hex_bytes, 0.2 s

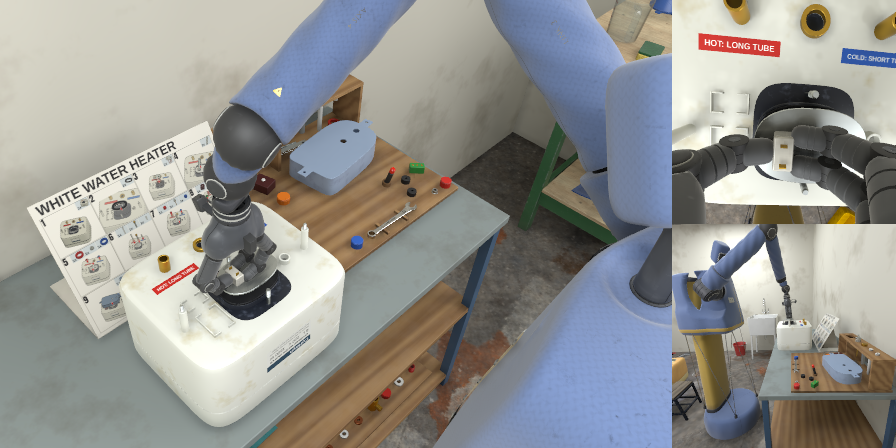R -122 867 741, -3 99 11, 68 -6 73, 12, tips 0 -19 158, 15 16 159, -15 16 160. Base. Camera 1113, 5 70 71, 100 -7 0

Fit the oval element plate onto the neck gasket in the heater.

8007F981F800800800FFF800800800800800800800800800800800800
